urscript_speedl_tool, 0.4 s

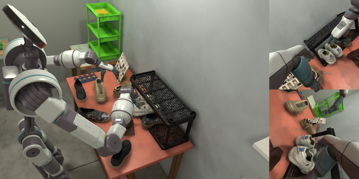R 102 1210 1432, 56 82 11, -18 -1 98, 108, tips 21 -6 153, 30 122 155, 6 122 155. L -134 1129 1615, 14 99 4, -96 15 -22, 110, tips 21 7 153, 30 -123 155, 5 -123 155. Base. Camera 1399, 4 61 79, 100 -7 0

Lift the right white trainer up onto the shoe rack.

speedl(in_tool([0.000, 0.068, 0.076, -0.07, -0.09, -0.14]), a=5) # right
rq_move(24) # right
set_thumb([0.000, 0.000, 0.000]) # right
set_index([0.000, 0.000, 0.000]) # right
set_middle([0.000, 0.000, 0.000]) # right
speedl(in_tool([-0.155, 0.044, -0.077, 0.06, -0.01, 0.01]), a=5) # left
rq_move(20) # left
set_thumb([0.000, 0.000, 0.000]) # left
set_index([0.000, 0.000, 0.000]) # left
set_middle([0.000, 0.000, 0.000]) # left
set_base([0.000, 0.000, 0.000])
